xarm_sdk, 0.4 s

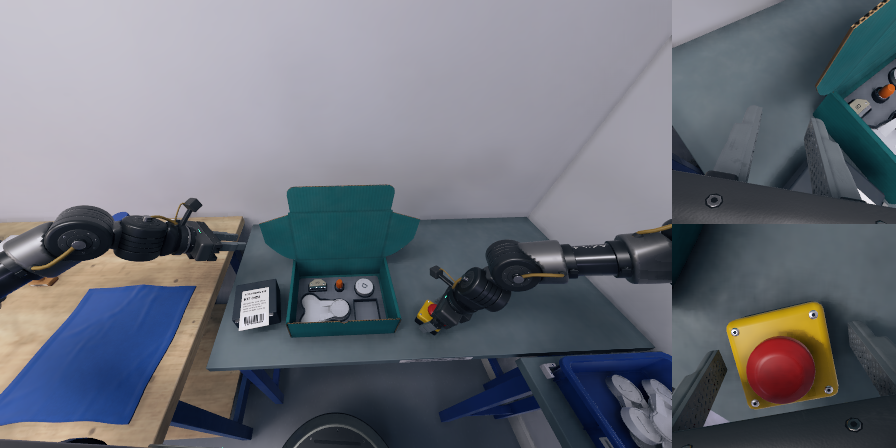R 433 -264 889, 16 20 -97, 77 -64 0, 96. L 537 294 1064, 56 -52 -65, -68 -73 0, 35. Base. Camera 133 3 1526, 72 3 -69, 4 -100 0
right.set_servo_cartesian([433.2, -264.1, 889.2, -179.8, -14.8, 50.2])
right.set_gripper_position(745)
left.set_servo_cartesian([537.0, 293.7, 1063.5, -179.8, -49.7, -43.4])
left.set_gripper_position(272)
base.move(0.0, 0.0, 0.0)

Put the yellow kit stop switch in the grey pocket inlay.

right.set_servo_cartesian([433.4, -263.8, 887.3, -179.9, -14.9, 50.2])
right.set_gripper_position(436)
left.set_servo_cartesian([537.1, 294.0, 1063.3, -179.8, -49.7, -43.4])
